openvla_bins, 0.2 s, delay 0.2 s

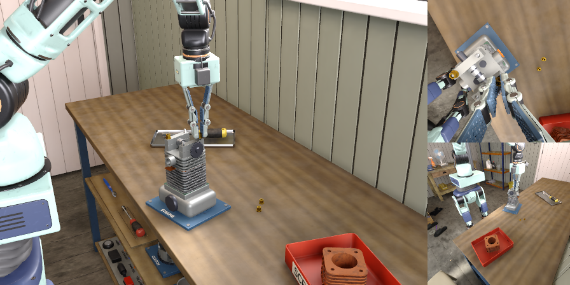R -36 -34 1184, 2 91 42, 94 -16 30, 9. Base. Camera 680, -3 -91 -41

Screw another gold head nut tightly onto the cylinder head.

128 128 128 131 202 162 1 128 128 128
